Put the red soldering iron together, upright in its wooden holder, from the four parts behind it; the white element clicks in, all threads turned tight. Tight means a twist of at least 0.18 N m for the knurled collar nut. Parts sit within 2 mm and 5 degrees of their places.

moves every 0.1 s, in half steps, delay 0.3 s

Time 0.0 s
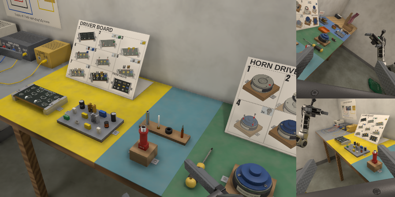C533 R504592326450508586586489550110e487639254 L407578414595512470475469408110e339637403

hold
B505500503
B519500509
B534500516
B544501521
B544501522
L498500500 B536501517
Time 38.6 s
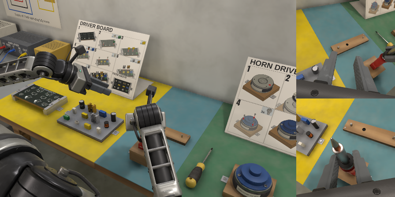C533 R498640422495569572600499508038e514637321 L468622447578556527532500405031e356612439

R500500500478490497500
R498500500468486497500
R498500498466486495500
R500500496466484493500
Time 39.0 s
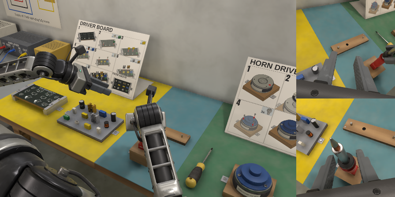C533 R498641422493573568599500510038e515635324 L468622447578556527532500405031e356612439

R500498496464484493500
R500498498464486493500
R498498498466486491500e504454552
R498498496466484491500e510442546
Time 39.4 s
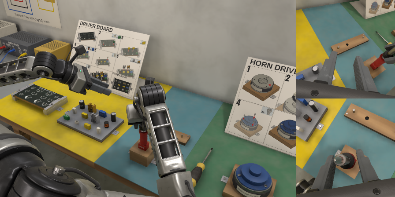C533 R498640421490588547598499522038e517626337 L468622447578556527532500405031e356612439

R500496496466484489500e510432544
R502494496466484487500e506430542
R502494496468486487500e500430542
R502496498476490491500
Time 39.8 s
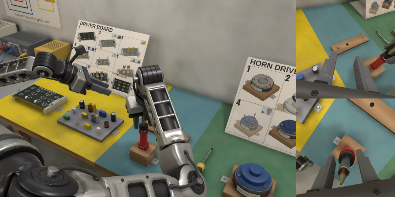C533 R497640421493598521594500533038e519614347 L468622447578556527532500405031e356612439

R502498498488494496500
hold
hold
hold
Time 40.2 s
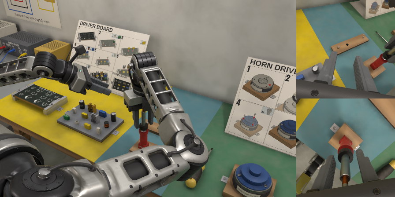C533 R498639420500600500591500542038e518604354 L468622447578556527532500405031e356612439

R500502500500490500500e508484496
R500502500500478500500e512472496
R500502500500472500500e512472496
R498504500500472500500e510476496
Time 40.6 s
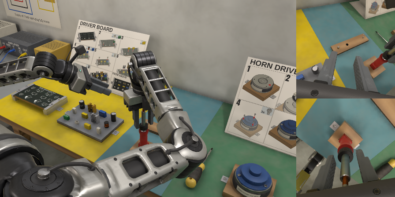C533 R498639420500600500589500545038e519603354 L468622447578556527532500405031e356612439

R500502500500472500500
R500500500500474500500
R500502500500484500500
hold
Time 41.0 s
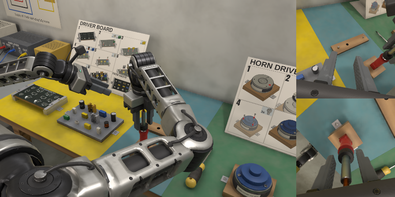C533 R498640420501600500578500563038e521598354 L468622447578556527532500405031e356612439

hold
R500500500500500500481
hold
hold
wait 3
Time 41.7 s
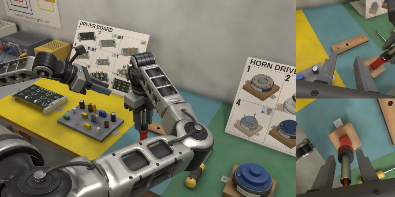C533 R498640420501600500573500568038e521597354 L468622447578556527532500405031e356612439

hold
hold
R500500500500508500492
R500500500500546500500
R500500502502586500500
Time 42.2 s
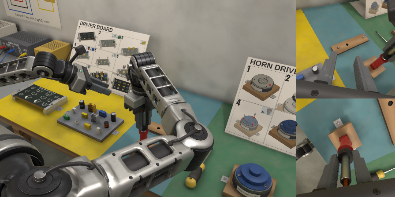C533 R498640420501600500573500568026e521597354 L468622447578556527532500405031e356612439

R500500502502604500500e500500500
R500500500502608500500e504490498
R500500500502610500500
R500500500500610500500
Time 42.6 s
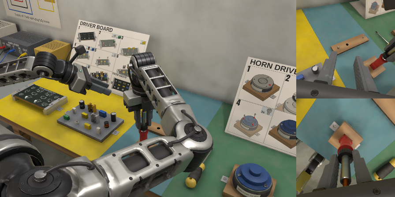C533 R498640420501600499598500521026e520598354 L468622447578556527532500405031e356612439

R500500502500608500500
R500500500500608500500e502496498
R500500500500610500500
R500500500500610500500
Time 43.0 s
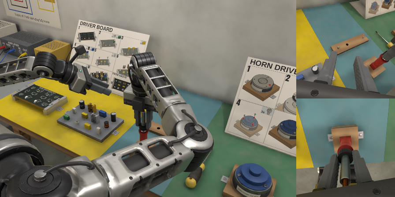C533 R498640420500600500581500442026e520598354 L468622447578556527532500405031e356612439

R500500500500608500500
R500500500500608500500e500502500
R500500500500608500500e502490502
R500500500500610500500
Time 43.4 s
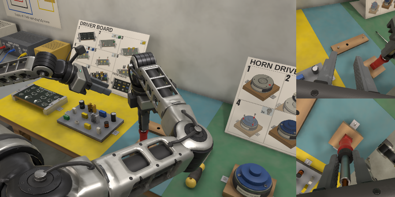C533 R498640420500600500512500401026e520599353 L468622447578556527532500405031e356612439

R500500500500610500500
R500500500500600500500
R500500500500562500500
R500500500500522500500
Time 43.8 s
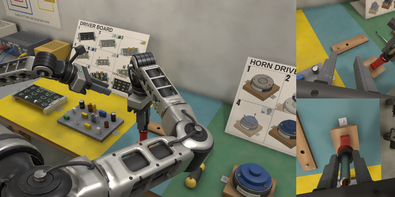C533 R498640420500600500435500424026e520599353 L468622447578556527532500405031e356612439

hold
hold
R500500500500500500510
hold
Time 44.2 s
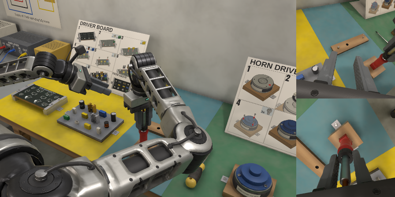C533 R498640420500600500417500445026e520599353 L468622447578556527532500405031e356612439

hold
hold
R500500500500492500500
R500500500500454500500
R500500500500412500500
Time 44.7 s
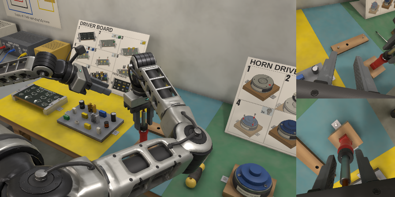C533 R498640420500600500417500445036e520599353 L468622447578556527532500405031e356612439

R500500500500394500500
R500500500500390500500
R500500500500390500500
R502500500500390500500
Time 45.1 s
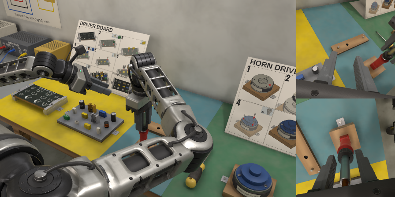C533 R498640420500600500458500409036e521598353 L468622447578556527532500405031e356612439

R500500500500390500500
R500500500500390500500
R500500500500390500500
R500500500500390500500
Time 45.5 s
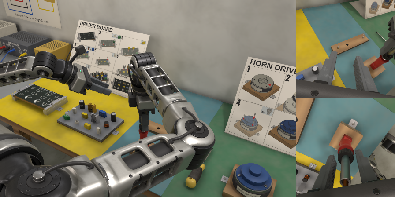C533 R498640420500600500539500408036e521595353 L468622447578556527532500405031e356612439

R500500500500390500500
R500500500500390500500
R500500500500390500500
R500500500500390500500
